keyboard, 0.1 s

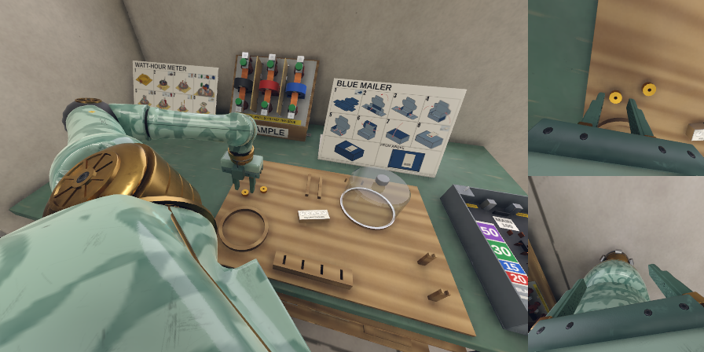R 216 928 -246, -1 100 0, -13 0 -99, 110. L -61 462 429, 0 100 1, 97 0 -25, 40. Base. Head 58 44. Camera 1369, 0 69 72, 100 0 0

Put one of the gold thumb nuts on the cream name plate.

L> f8
